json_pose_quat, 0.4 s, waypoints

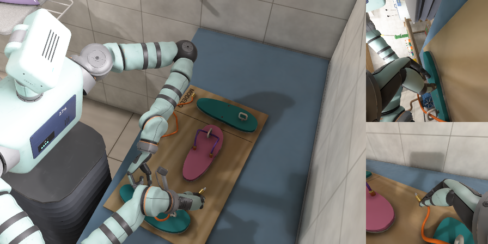R 567 87 858, -7 66 -74, 99 12 1, 0, tips 14 36 106, 13 50 106, 5 37 56. L 409 36 836, 65 -41 -64, 53 84 0, 9, tips 13 -24 104, 13 -54 105, 5 -36 63. Base. Camera 768 -414 1874, -29 56 -78, 87 49 3
{"right": {"position": [0.567, 0.087, 0.858], "rotation": [0.265, -0.618, -0.700, -0.240], "gripper": 0.000, "thumb": [0.014, 0.036, 0.106], "index": [0.013, 0.050, 0.106], "middle": [0.005, 0.037, 0.056]}, "left": {"position": [0.409, 0.036, 0.836], "rotation": [0.409, 0.252, 0.869, -0.118], "gripper": 0.009, "thumb": [0.013, -0.024, 0.104], "index": [0.013, -0.054, 0.105], "middle": [0.005, -0.036, 0.063]}, "base": [0.000, 0.000, 0.000]}

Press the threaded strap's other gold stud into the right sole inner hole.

{"right": {"position": [0.553, 0.093, 0.861], "rotation": [0.291, -0.510, -0.786, -0.193], "thumb": [0.013, 0.049, 0.102], "index": [0.015, 0.038, 0.102], "middle": [0.005, 0.037, 0.057]}, "left": {"position": [0.409, 0.036, 0.835], "rotation": [0.405, 0.252, 0.871, -0.117], "index": [0.014, -0.055, 0.104], "middle": [0.005, -0.036, 0.062]}}
